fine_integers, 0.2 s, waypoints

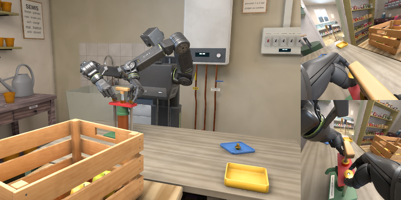R 562 -18 1045, -39 32 -87, 61 79 2, 14, tips 11 22 104, 12 58 105, 5 38 53, -8 36 47, -18 35 43. L 569 89 1046, 48 -13 -87, -29 -96 -2, 14, tips 12 -21 104, 13 -58 106, 6 -38 52, -9 -36 47, -18 -35 43. Base. Camera 1690 732 1302, -88 -42 -20, -43 90 1
56208,-1844,104539,-8407,-25033,-2523,1366,1110,2157,10448,1231,5802,10547,513,3765,5295,-822,3642,4665,-1840,3464,4287,56872,8883,104561,29510,-4396,7885,1403,1243,-2116,10440,1298,-5763,10558,568,-3793,5248,-874,-3614,4721,-1837,-3521,4279,0,0,0

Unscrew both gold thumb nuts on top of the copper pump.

56247,-1908,104366,-11036,-24144,-3219,1918,1210,1657,10447,1231,6302,10547,513,3665,5695,-823,3442,4865,-1740,3364,4487,56899,8962,104394,28430,-7338,7611,1955,1243,-1616,10440,1298,-6263,10558,568,-3693,5648,-874,-3614,4921,-1837,-3521,4479,5,3,0
